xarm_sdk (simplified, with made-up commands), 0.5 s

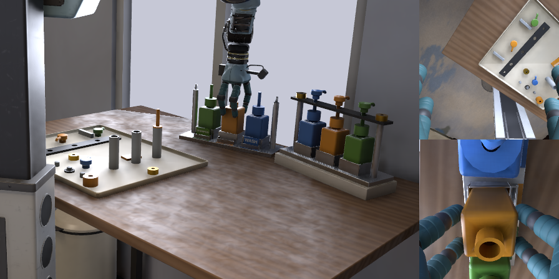R 550 -413 101, 0 0 -100, -92 38 0, 44, tips 19 -30 130, 19 31 131, -19 30 131, -19 -30 131. L 472 144 453, 0 0 -100, 0 -100 0, 112, tips 19 66 131, 19 -66 131, -19 -66 131, -19 66 131. Base. Camera -1075 -464 478, 96 7 -28, 9 -99 6
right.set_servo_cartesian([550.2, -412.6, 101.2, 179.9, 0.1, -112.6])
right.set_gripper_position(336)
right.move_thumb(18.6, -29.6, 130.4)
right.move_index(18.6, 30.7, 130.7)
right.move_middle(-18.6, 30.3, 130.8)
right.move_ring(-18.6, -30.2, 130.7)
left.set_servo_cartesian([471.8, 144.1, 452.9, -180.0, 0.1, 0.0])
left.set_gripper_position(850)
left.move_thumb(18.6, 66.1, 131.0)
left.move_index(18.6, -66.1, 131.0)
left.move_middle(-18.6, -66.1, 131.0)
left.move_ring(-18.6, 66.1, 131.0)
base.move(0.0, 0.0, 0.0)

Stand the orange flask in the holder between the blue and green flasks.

right.set_servo_cartesian([549.9, -412.7, 88.6, 180.0, 0.0, -112.6])
right.set_gripper_position(224)
right.move_thumb(18.6, -17.6, 128.4)
right.move_index(18.6, 9.7, 125.7)
right.move_middle(-18.6, 9.2, 125.7)
right.move_ring(-18.6, -10.2, 125.7)
left.set_servo_cartesian([471.5, 144.3, 452.9, -180.0, 0.1, 0.0])
